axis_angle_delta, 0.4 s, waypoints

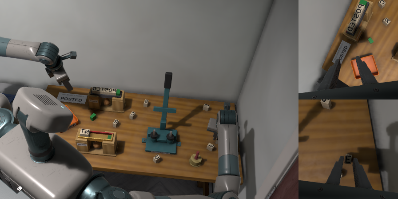R 749 -301 40, 33 9 -94, 28 -96 0, 27. L 462 362 208, 33 10 -94, -39 -89 -23, 46. Base. Camera -225 -532 1290, 57 37 -73, 59 -81 5

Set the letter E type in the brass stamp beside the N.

right position: 0.6 0.2 -1.6; rotation: -0.40 -0.91 0.05 0.1; gripper: 2.0
left position: 0.0 0.0 0.0
base: 0.0 0.0 0.0
